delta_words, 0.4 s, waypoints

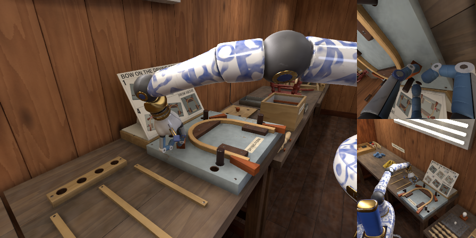R -19 336 611, 29 89 36, -95 22 23, 9, tips 0 0 147, 16 10 108, -17 9 108. Base. Camera 414, -2 37 93, 100 6 0

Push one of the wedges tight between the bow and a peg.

R right 3 down 20 away 22 tipaway 0 open 1t500500500i500500500m501500501 B500500500
